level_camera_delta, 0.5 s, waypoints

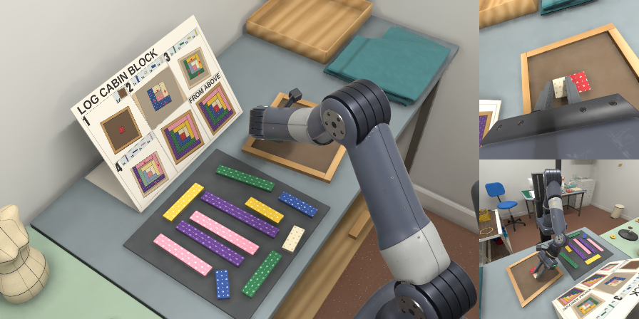R 117 1050 1039, 34 68 65, 89 0 -46, 26. Base. Camera 1083, -1 75 66, 100 2 0

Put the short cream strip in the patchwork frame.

R500500500499499501511 B500500500
